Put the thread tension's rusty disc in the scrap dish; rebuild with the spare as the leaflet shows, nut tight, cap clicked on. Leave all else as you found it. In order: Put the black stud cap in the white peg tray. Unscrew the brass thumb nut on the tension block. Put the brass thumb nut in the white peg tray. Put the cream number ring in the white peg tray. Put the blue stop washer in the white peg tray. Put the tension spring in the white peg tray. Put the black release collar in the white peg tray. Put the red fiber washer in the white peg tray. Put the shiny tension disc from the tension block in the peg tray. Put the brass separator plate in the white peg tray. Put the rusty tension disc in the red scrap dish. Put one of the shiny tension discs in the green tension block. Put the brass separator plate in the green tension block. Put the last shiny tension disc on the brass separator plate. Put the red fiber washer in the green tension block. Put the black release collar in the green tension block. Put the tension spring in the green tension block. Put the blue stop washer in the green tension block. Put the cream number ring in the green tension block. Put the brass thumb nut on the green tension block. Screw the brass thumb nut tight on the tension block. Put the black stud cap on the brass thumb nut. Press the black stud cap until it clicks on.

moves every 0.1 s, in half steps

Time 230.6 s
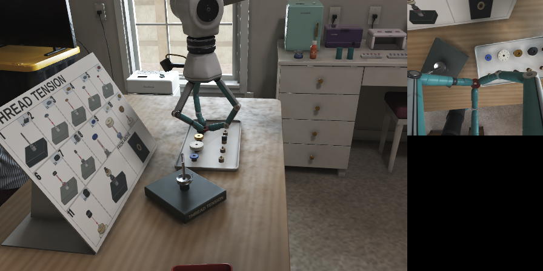C527 R496598441500600500571500570015t500488666i513507668m486507667e572512488

R450466384
R451470388500504500500e424488433
R457484402e438496438
R466506423499504502500e452502448
R480522449e474516466
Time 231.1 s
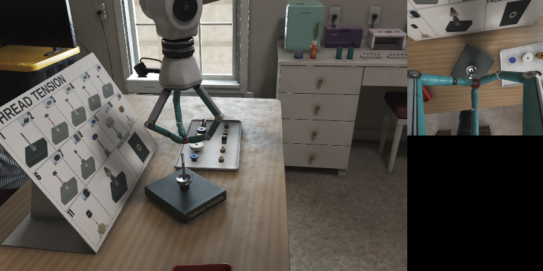C527 R487596420501600500573499568015t500488666i513507668m486507667e557511474

R492526475
R499518489
hold
hold
hold
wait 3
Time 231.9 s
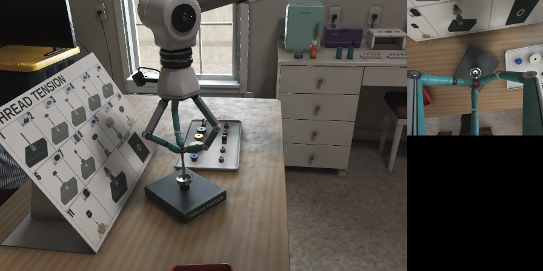C527 R486599418500600500574500568015t500488666i513507668m486507667e555513472

Rm513494493
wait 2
R501504498
R501508498
R501512498
R501510496
R501506496
